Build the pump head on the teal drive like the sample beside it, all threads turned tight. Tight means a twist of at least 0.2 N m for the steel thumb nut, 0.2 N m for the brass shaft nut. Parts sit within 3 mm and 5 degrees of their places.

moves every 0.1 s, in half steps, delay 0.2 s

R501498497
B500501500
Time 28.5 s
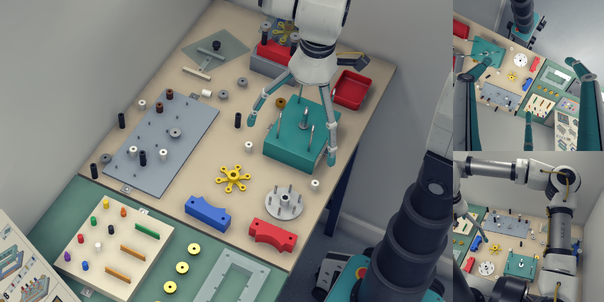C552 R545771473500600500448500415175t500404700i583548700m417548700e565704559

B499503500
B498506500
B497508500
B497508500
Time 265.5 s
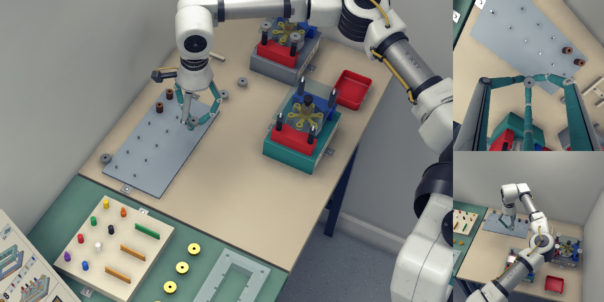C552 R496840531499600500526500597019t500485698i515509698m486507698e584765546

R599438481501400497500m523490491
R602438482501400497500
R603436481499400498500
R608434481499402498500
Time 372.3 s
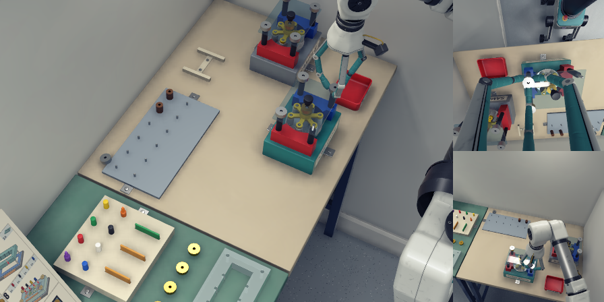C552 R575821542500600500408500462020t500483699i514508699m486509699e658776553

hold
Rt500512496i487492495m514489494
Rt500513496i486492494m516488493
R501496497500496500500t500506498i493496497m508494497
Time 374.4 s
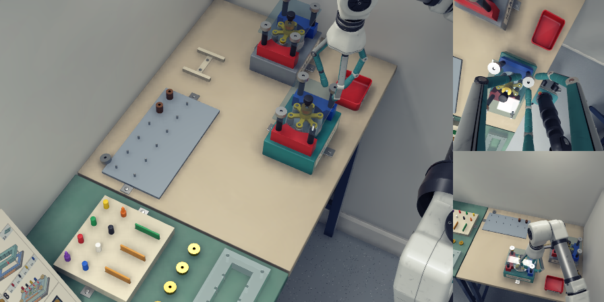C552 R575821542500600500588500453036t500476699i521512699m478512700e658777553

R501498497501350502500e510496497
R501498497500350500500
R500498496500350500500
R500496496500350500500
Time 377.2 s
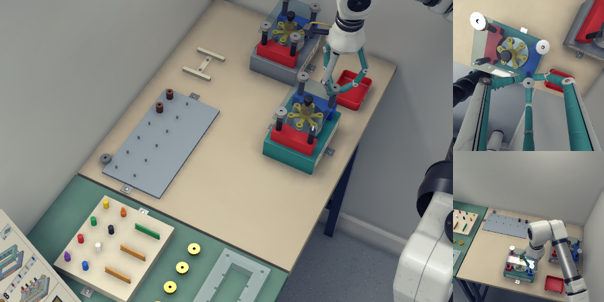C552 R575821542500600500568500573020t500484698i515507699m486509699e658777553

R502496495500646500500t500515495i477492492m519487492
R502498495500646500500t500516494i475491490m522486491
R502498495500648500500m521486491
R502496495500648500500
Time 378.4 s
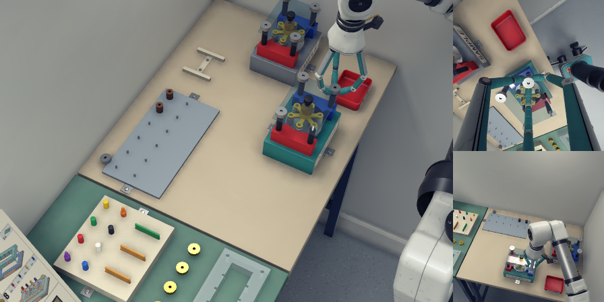C552 R575822542500600500492500400019t500484698i514507699m485508699e658777553

R500496496500646500500
R498496496500640500500t500510497i483496495m515490494
R498496496500602500500
R498496496500558500500m516490494
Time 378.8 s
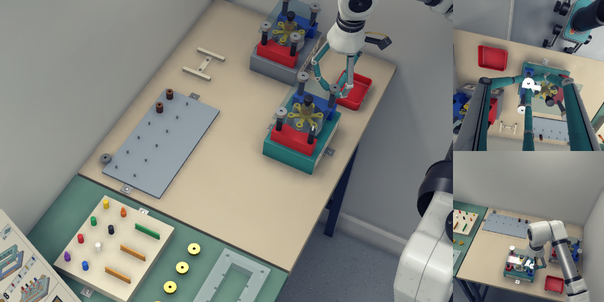C552 R575822542500600500421500438019t500484698i514507699m485508699e658777553

Rt500511496i482494493m517490493
Rt500513496i480493492m520489492
Rt500515495i477492491m522487491
Rt500516495i476491491m523487490
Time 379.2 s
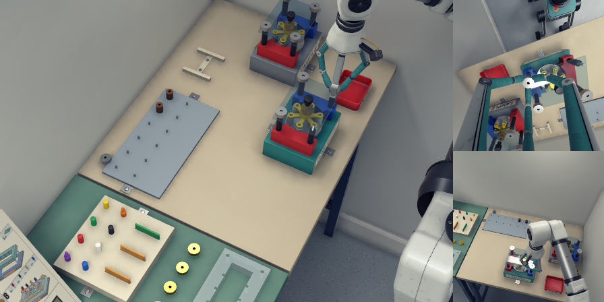C552 R575822542500600500402500478020t500484698i514508699m485508699e658777553

R501498497500496500500t500508498i488496496m512493496
R501498497500492500500t500499500i501500500m500500501
R501496497500464500500i501501500m499501500
R501498497500422500500t500498500i501501500m499501500
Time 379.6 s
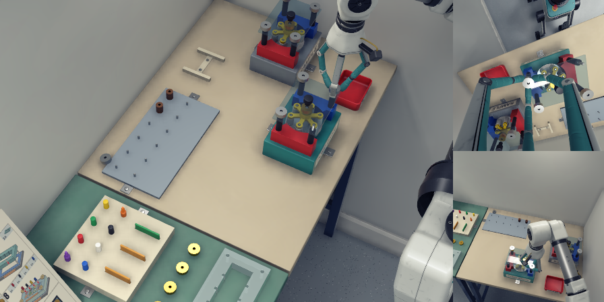C552 R575822542500600500402500478020t500484698i514507699m485508699e658777553

R501498497500384500500t500498500i501501500m499501499
R501498497500364500500t500498500i502501500m498502500e508496498
R500496496500356500500t500496500i505503500m496503500
R500496496500352500500
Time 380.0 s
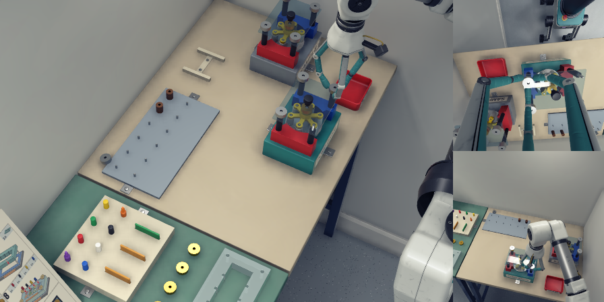C552 R575822542500600500415500447025t500481699i516509699m482509699e658777553

R501498497500352500500t500497500
R501498497500352500500t500498500i502501500
R501498497500352500500t500499501
R500498496500350500500t500499501
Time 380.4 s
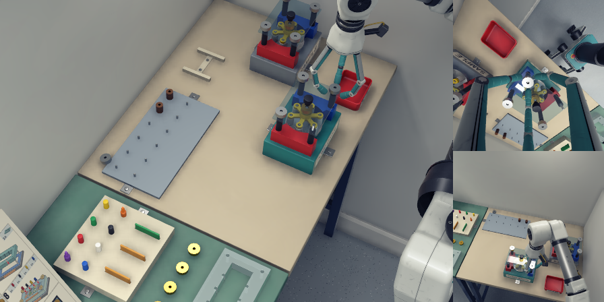C552 R575822542500600500471500404034t500477699i520511699m479512699e658777553

R501496497501350502500
R501496497501352502500
R501498497500352500500e511496499
R500498496500352500500
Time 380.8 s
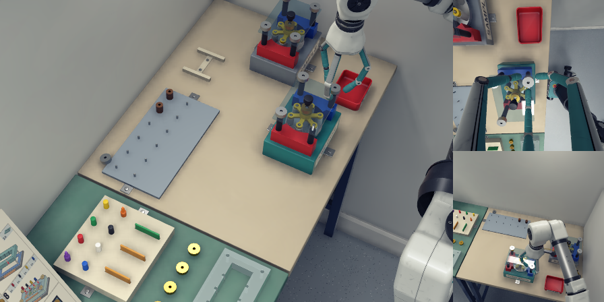C552 R575822542500600500560500420037t500475700i522512699m478512699e658777553

R498496496500352500500
R501496497500352500500
R501498497500350500500
R501498497500350500500
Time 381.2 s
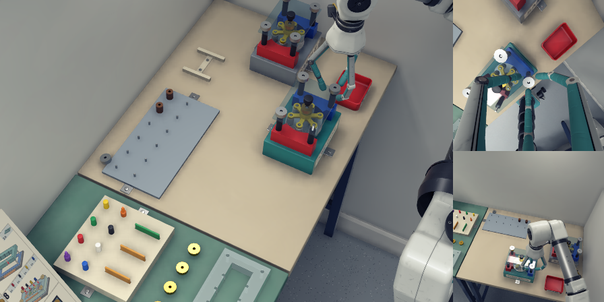C552 R575822542500600500599500490037t500475700i522512699m478512699e658777553

R501498497500350500500
R501496497500352500500
R501498497500352500500
R500498496498352501500e508496498
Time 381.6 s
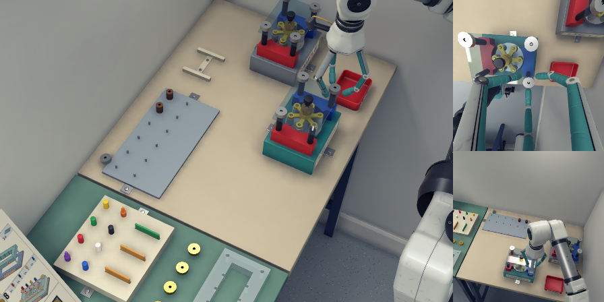C552 R575822542500600500574500567037t500475700i522512699m478512699e657777553

R500498496498352501500
R501496497500352500500
R501496497500376500500
R501496497500420500500
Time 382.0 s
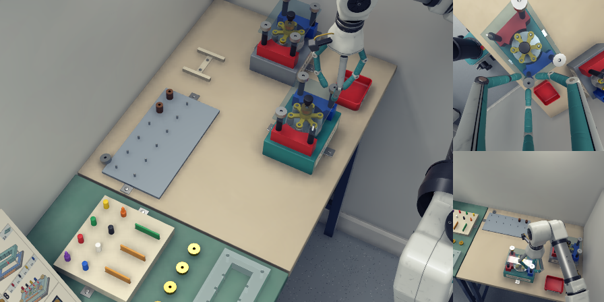C552 R575822542500600500501500600037t500475700i522512699m478512699e658777553

hold
R500498496500486500500
hold
hold
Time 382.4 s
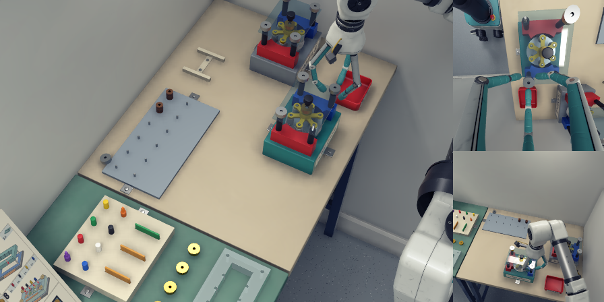C552 R575822542500600500449500586037t500475700i522512699m478512699e658777553

R501498497
R501498497500502500500t500503500i498499500m502499500
R501498497500506500500t500505500i496498500m504498500
R501498497500512500500t500505500
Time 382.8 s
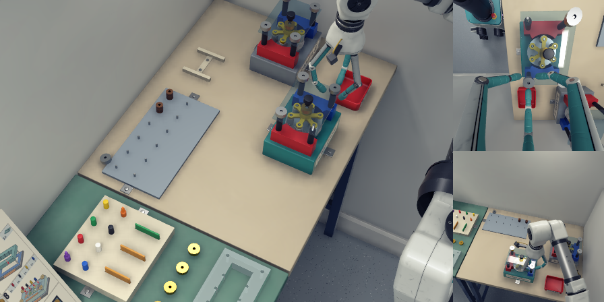C552 R575822542500600500447500585037t500475700i522512699m478512699e658777553

R501496497500522500500t500505500i497498500m504498500
R501496497500536500500i497498500m504498500
R501496497500568500500i499499500m502499500
R501498497500602500500t500507497i492496497m508495497
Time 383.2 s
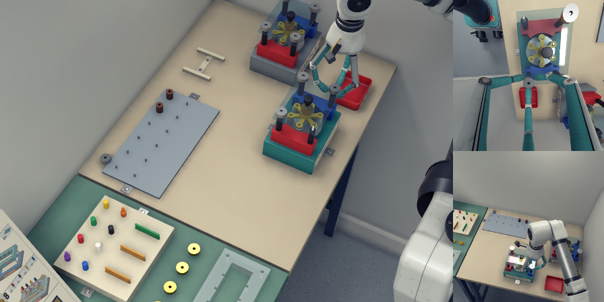C552 R575822542500600500452500588027t500481700i518510699m483510699e658777553

R501498497500628500500t500513496i485492495m514491495
R501498497502640499500t500513495i483492494m515490493
R501496497502644499500t500512496m515490494
R501496497502646499500i483494494e511494499
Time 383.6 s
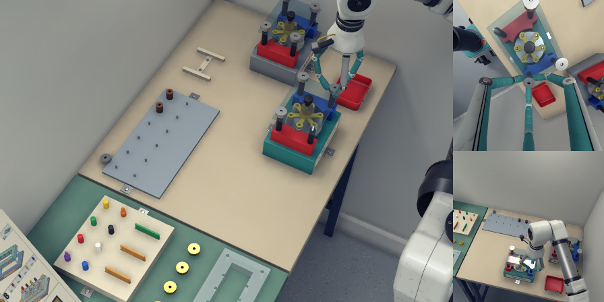C552 R575822542500600499508501600020t500484699i516507698m486509699e658778553

R501496497500646500500t500513495i481494493m516489493
R501496497501646502500t500514495m517488493
R503496496500646500500t500516495i478492492m519487492
R503496496502646499500t500516495i477491492m521486491
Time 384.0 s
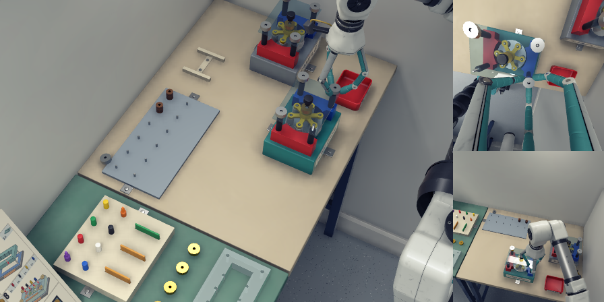C552 R575822542500600500571500570020t500484698i516507698m486509698e658777553

R503496496500646500500i477491491
R503496496500646500500t500517494i477492491
R503496496500644500500
R502496495500644500500
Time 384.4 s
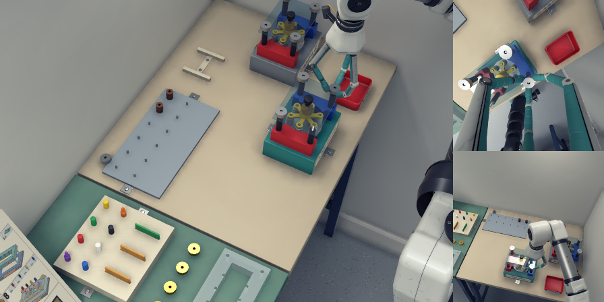C552 R575822542500600500599500486020t500484698i515507698m486509698e658777553

R502496495499646498500
R502498495500646500500e506494499
R502498495500646500500
R502496495500646500500
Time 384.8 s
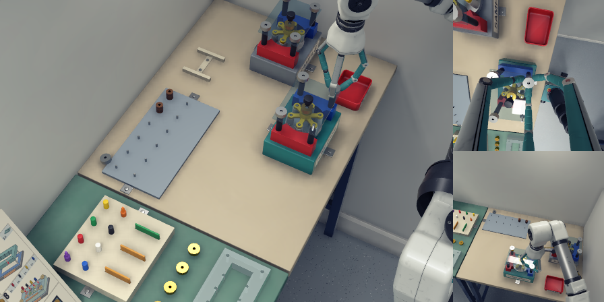C552 R575822542500600500558500418019t500484698i515507698m486508699e658777553

R500496496500646500500
R500496496499646498500
R500496496500646500500
R500496496500646500500
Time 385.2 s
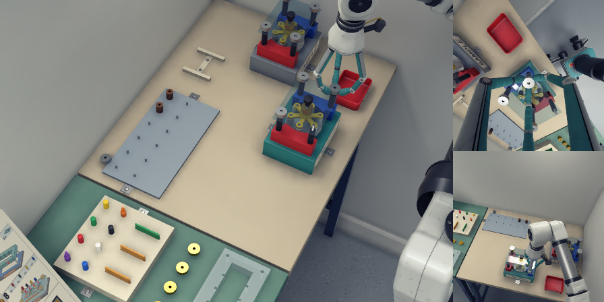C552 R575822542500600500480500402019t500484698i515507698m485508699e659777553

R500496496500646500500i477493491m521485490
R500498496500638500500
R500498496500600500500
R498496496500556500500
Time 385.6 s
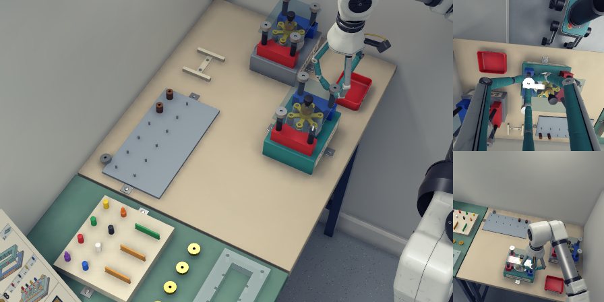C552 R575822542500600500415500447019t500485698i514508698m485508699e658777553

Rt500516495i478491492m523486490
R499496498
hold
hold
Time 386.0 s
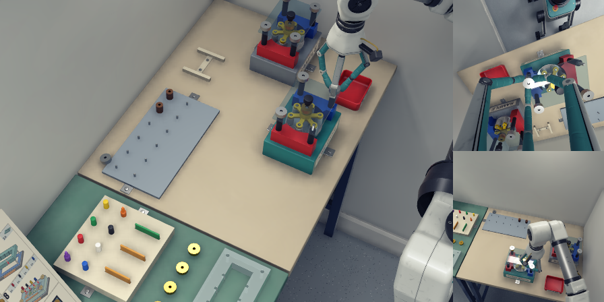C552 R575822542500600500402500478020t500484698i514508698m485508699e658777553

R499496498500494500500t500508498i489496497m512493496
R499496498500482500500t500499500i499500500m500499500
R499498498500444500500i501500500m499500500e506492499
R501498497500404500500t500499500i501501500m499501500
R501498497500374500500t500499500i501501500m499502500
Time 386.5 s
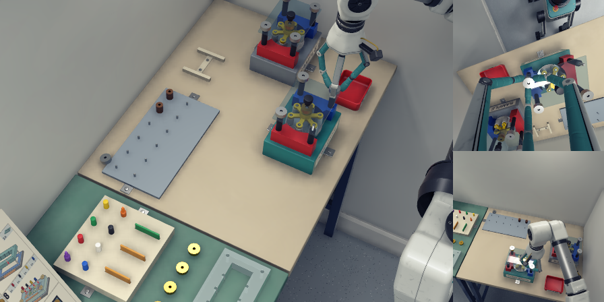C552 R575822542500600500403500475021t500483699i514509699m484508699e658777553

R500498496500360500500t500498500i502501500m498502500
R500498496500356500500t500495500i504502500m496503500
R501498497500354500500t500495500i505502500
R501498497501354502500m498502500
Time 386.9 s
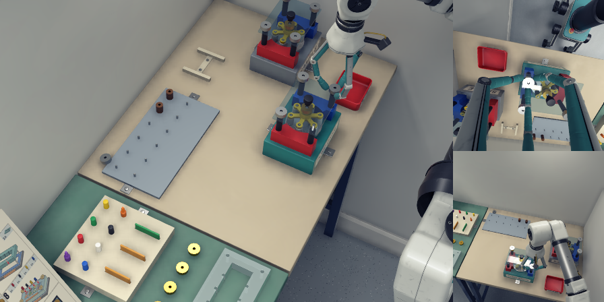C552 R575822542500600500434500425026t500481699i516510699m482509699e658776553

R501498497501354502500
R501496497501354502500t500499501i501500501
R503496496500352500500
R500498496502352499500
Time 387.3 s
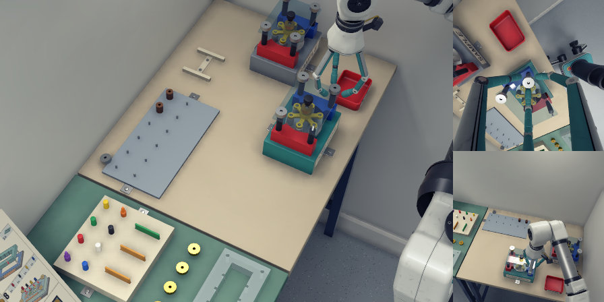C552 R575822542500600500509500400035t500476699i521512699m479512699e658777553

R500496496500352500500e506496499
R500498496500354500500
R501496497500354500500
R501498497500354500500
